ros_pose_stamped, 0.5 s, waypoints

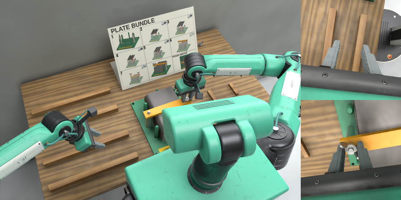R 445 -224 135, -1 1 -100, 5 100 1, 23. L 389 175 182, -2 -50 -87, -100 3 0, 41. Base. Camera -77 217 1100, 49 -26 -83, -42 -91 3
right_pose: {position: {x: 0.4447, y: -0.2241, z: 0.1353}, orientation: {x: -0.027, y: -1.000, z: -0.003, w: 0.004}}
right_gripper: {position: 0.0233}
left_pose: {position: {x: 0.3887, y: 0.1747, z: 0.1823}, orientation: {x: 0.671, y: -0.695, z: 0.181, w: 0.186}}
left_gripper: {position: 0.0407}
base: {forward: 0.0000, left: 0.0000, turn_left: 0.000}

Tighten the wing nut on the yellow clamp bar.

right_pose: {position: {x: 0.4442, y: -0.2242, z: 0.1346}, orientation: {x: -0.197, y: -0.980, z: -0.003, w: 0.004}}
right_gripper: {position: 0.0000}
left_pose: {position: {x: 0.3885, y: 0.1747, z: 0.1824}, orientation: {x: 0.671, y: -0.695, z: 0.180, w: 0.186}}
base: {forward: 0.0000, left: 0.0001, turn_left: 0.000}
